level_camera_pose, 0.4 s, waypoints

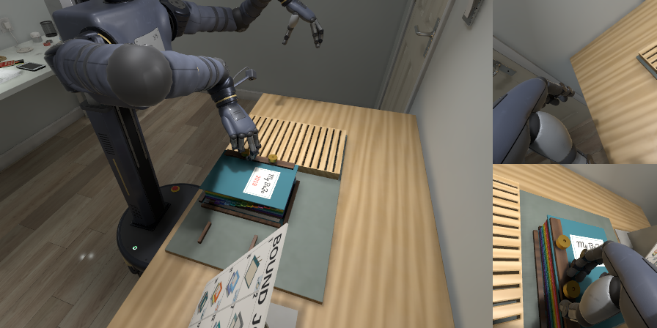R -11 482 614, 1 100 0, 59 -1 -81, 34, tips 15 22 125, 24 71 125, 6 72 126, -10 41 63, -22 39 57. L 190 329 1038, 0 100 0, -96 0 29, 96, tips 15 12 123, 21 -106 124, 4 -106 125, -12 -107 122, -28 -104 102. Base. Camera 578, -1 65 76, 100 2 0
R497621404501600500559499419034t500500500i500500500m500500500r500500500l500500500 L548582510500600500404500529096t500500500i500500500m500500500r500500500l500500500 B500500500

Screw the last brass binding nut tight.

R497617403501600500558500419042t501496500i500504500m500504500r500500502l501500502 L547582509
